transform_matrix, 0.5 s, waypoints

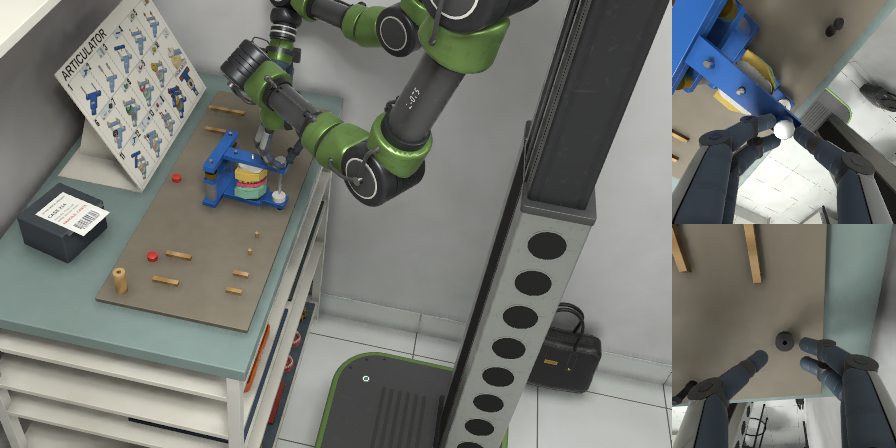R 482 -395 927, 0 0 -100, 1 -100 0, 34, tips 0 -26 146, 12 25 147, -12 25 146. L 394 -80 994, 1 -1 -100, -85 -53 0, 15, tips 0 19 144, 12 -17 147, -12 -10 145. Base. Camera 102 1089 1947, 10 -72 -68, -97 -21 8
right matrix: 1.000 0.014 0.002 0.482 0.014 -1.000 0.002 -0.395 0.002 -0.002 -1.000 0.927; gripper: 0.034; thumb: 0.000 -0.026 0.146; index: 0.012 0.025 0.147; middle: -0.012 0.025 0.146
left matrix: 0.534 -0.845 0.008 0.394 -0.845 -0.534 -0.006 -0.080 0.009 -0.004 -1.000 0.994; gripper: 0.015; thumb: 0.000 0.019 0.144; index: 0.012 -0.017 0.147; middle: -0.012 -0.010 0.145
base: 0.000 0.000 0.000

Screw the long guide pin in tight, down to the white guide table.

right matrix: 1.000 0.013 0.002 0.482 0.013 -1.000 0.002 -0.395 0.002 -0.002 -1.000 0.927; middle: -0.012 0.024 0.146
left matrix: 0.997 -0.071 0.004 0.396 -0.071 -0.997 -0.001 -0.082 0.004 0.001 -1.000 0.995; gripper: 0.019; thumb: 0.000 0.021 0.144; index: 0.012 -0.019 0.146; middle: -0.012 -0.013 0.145
